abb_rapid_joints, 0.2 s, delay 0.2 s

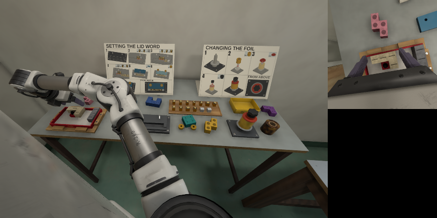R joints -53 104 -103 59 -99 85 86, 434 695 73, 43 20 -88, 42 -91 0, 90. Torso joints 534. Base. Camera 241 41 510, 62 36 -70, 50 -87 0
MoveAbsJ [-52.7,104.4,-102.5,58.6,-99.5,85.0,86.2], vmax, fine, tool0;
g_MoveTo 89.6;
Set_torso [534.3];
Set_base [0.0,0.0,0.0];

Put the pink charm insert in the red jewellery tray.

MoveAbsJ [-55.8,103.1,-105.4,47.1,-102.5,84.6,84.8], vmax, fine, tool0;
g_MoveTo 50.7;
Set_base [0.1,-0.1,0.0];
